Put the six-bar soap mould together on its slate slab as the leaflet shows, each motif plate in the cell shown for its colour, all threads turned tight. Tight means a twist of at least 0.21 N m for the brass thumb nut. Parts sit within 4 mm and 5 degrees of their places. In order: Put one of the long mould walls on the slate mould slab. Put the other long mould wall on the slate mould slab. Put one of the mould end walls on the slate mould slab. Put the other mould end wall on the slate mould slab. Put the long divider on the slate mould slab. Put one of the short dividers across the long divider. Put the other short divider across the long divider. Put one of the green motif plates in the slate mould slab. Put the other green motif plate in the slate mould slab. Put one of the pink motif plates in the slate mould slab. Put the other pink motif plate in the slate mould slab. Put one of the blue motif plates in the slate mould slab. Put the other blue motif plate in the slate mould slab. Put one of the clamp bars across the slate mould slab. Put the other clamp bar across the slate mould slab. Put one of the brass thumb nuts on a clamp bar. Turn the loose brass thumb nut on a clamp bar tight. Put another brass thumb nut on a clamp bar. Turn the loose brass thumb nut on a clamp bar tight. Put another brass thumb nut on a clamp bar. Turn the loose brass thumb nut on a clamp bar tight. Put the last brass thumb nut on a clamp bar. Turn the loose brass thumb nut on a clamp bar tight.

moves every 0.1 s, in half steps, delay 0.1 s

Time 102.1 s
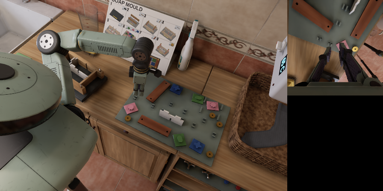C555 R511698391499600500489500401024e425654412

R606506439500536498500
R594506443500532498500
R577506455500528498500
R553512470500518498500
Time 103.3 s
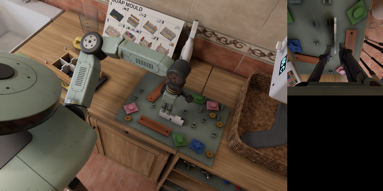C555 R541704373500600500454500411024e461656414

hold
R498514500
R498526500
R500534500
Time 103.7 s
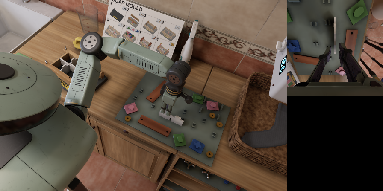C555 R541706373500600500454500411024e461656414

R500536500
R500534500
R500526500
R500518500
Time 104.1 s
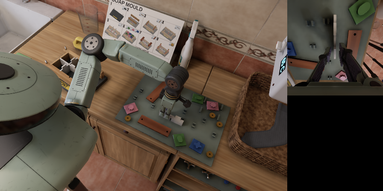C555 R541713373500600500454500411024e461659415

R500512500
hold
hold
R500500500500500500476
hold
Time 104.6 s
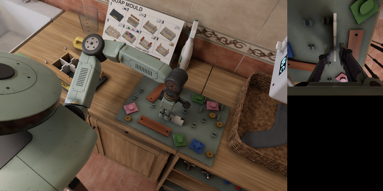C555 R541715373500600500454500411024e461660416

hold
hold
hold
hold
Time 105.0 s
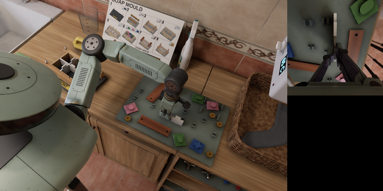C555 R541715373500600500454500411007e461660416

hold
hold
R500482500
R496462502
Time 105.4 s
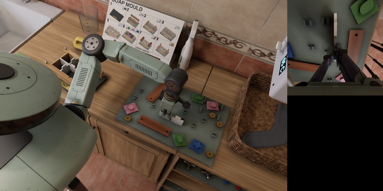C555 R541715373500600500454500411005e461660416

R472452511500492500500
R445452524500482500500
R419454537500472500500
R399456543500462502500
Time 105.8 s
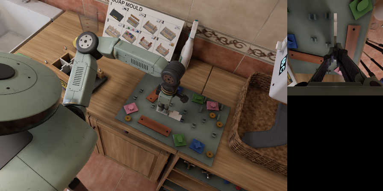C555 R535706376501600500460501408005e454656415

R391460546498458502500
R389462548498458502500
R389470548500458502500
R388478550500458502500
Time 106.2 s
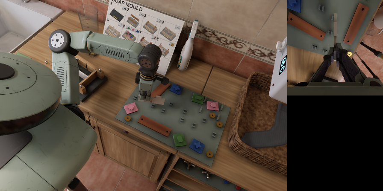C555 R513697385501600500488500401005e428654413

R387482548498458502500
R387484548498458502500
R387486548500458502500
R386488550500458502500
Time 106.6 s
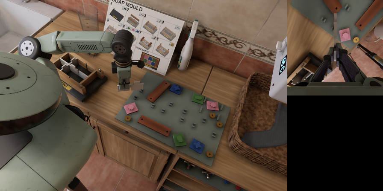C555 R488692396501600500520499402005e401657403

R386490550500458502500e407500415
R386492552500458502500e415496409
R388494550500458502500e429486402
R388496550500458502500e441488406
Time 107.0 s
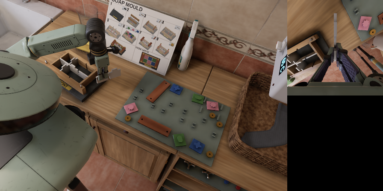C555 R463690407501600500549499413005e380660386

R384498550500458502500e451504422
R387502548500460502500e462510435
R401512543500464502500e474490433
R419524537502472502500e482490445
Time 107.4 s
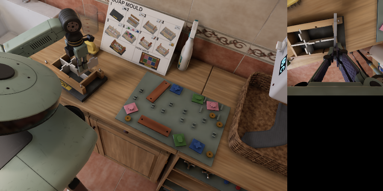C555 R439690417501600499574499432005e369660369

R451532522502484502500
R478534511
R494526504
R500514502
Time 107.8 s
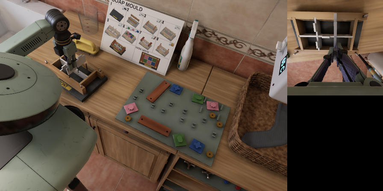C555 R427696422500600500582500443005e366660361

R502508500
hold
R500502500
hold
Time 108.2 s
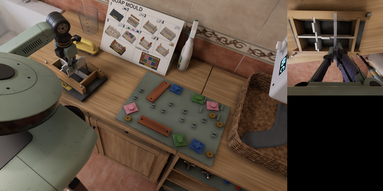C555 R427698422500600500582500443005e365661361

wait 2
R500504500
R502508500500502500500
R502512500
R500512500
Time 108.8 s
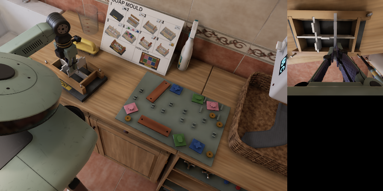C555 R427699422500600500582500442005e365662361

R500512500
R500512500
R500510500
R500510500
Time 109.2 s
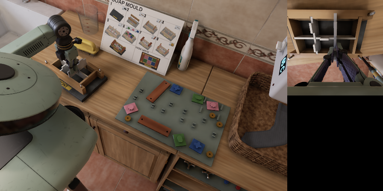C555 R427701422500600500581500442005e365663361

R500510500
R500512500
R500512500
R500512500
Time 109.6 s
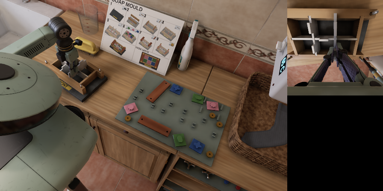C555 R427704422500600500581500442005e364664361

R500510500
R500510500
R500512500
R500512500
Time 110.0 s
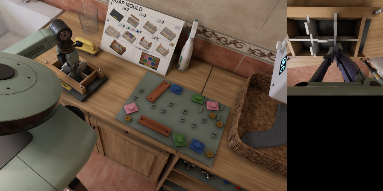C555 R427707422500600500581500442005e364666361

R500510500
R500510500
R500512500
R500512500
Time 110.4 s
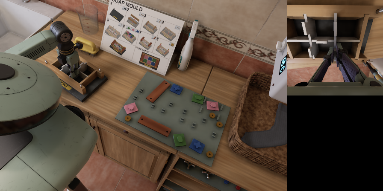C555 R427709422500600500582500442005e364667361

R500510500
R500510500
hold
R500500500
